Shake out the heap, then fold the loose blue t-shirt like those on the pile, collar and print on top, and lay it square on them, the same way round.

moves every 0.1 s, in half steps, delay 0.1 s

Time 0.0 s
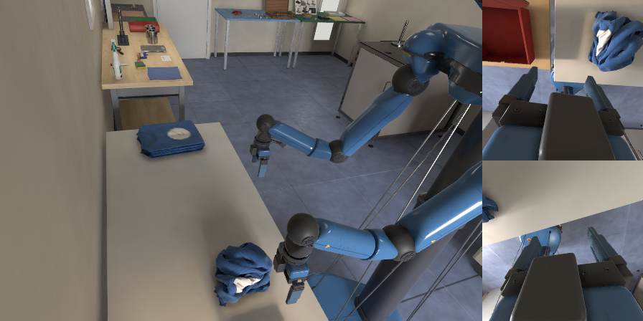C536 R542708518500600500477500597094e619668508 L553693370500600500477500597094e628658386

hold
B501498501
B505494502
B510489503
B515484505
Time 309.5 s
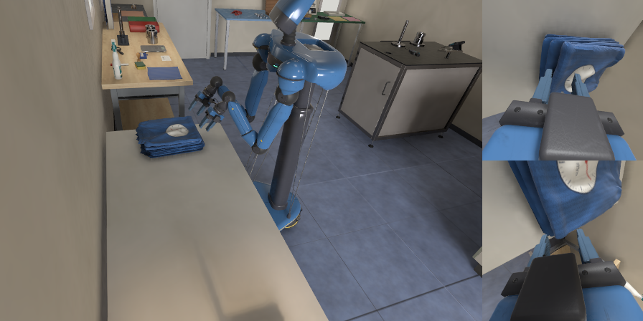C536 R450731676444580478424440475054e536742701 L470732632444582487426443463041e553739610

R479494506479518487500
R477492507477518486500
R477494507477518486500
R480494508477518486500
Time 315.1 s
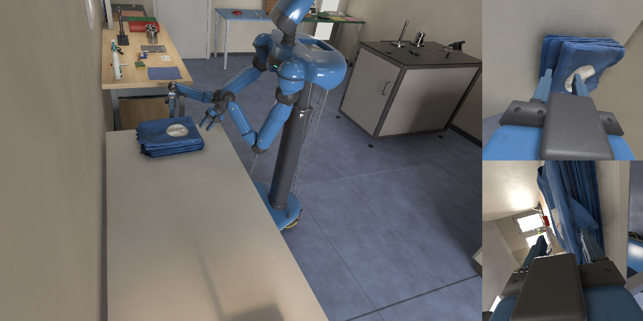C536 R416736675510531406497595531068e488720715 L470732632444582487426443463041e553739610

hold
hold
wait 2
R502500495
R504500490
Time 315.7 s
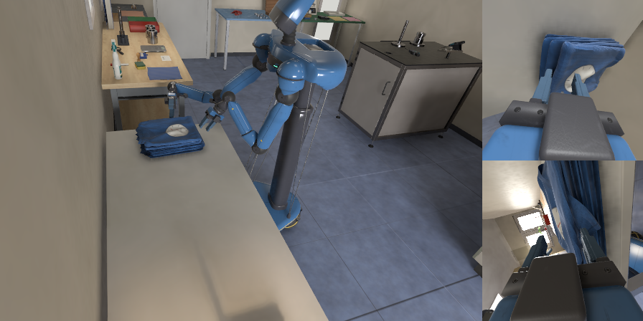C536 R416735674511531406497595531068e488719715 L470732632444582487426443463041e553739610

R506500489500498500500
R506500489
R505500487
R505500487
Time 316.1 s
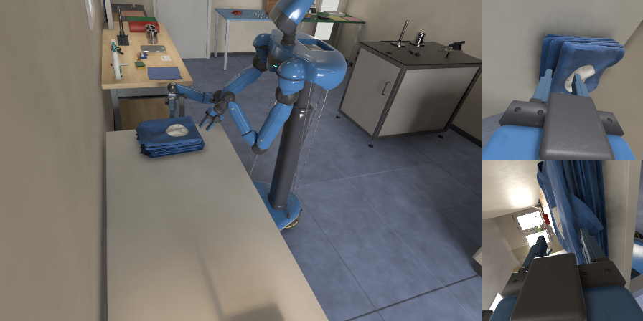C536 R417736672512531406497595531068e489720714 L470732632444582487426443463041e553739610

R506500489500498500500
R506500489
R504498490
R504498490
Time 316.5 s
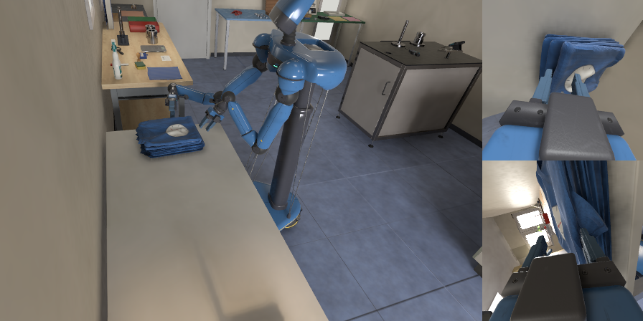C536 R418736669513531406496595531068e489721712 L470732632444582487426443463041e553739610

R506498489500498500500
R506500489
R505498487
R506498489
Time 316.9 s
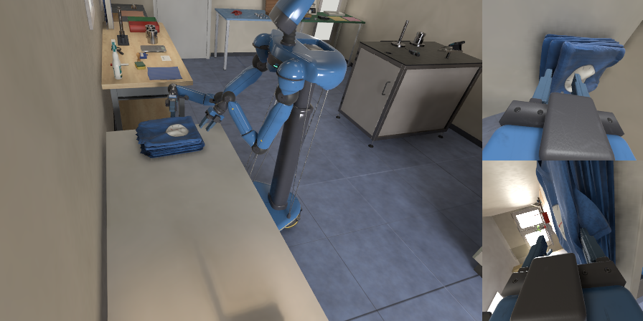C536 R419736667513531406496595531068e490722711 L470732632444582487426443463041e553739610

R504498494
R501500497500498500500
hold
hold
